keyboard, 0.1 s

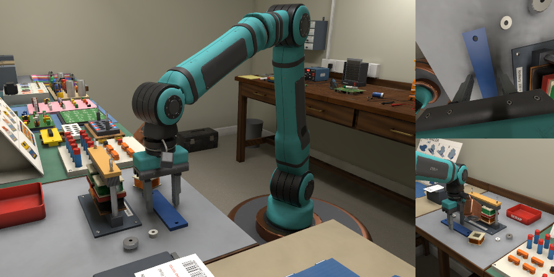R -98 371 682, 0 100 0, -87 0 -49, 52. Base. Camera 390, 0 31 95, 100 -1 0

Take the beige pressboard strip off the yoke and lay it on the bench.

> r21
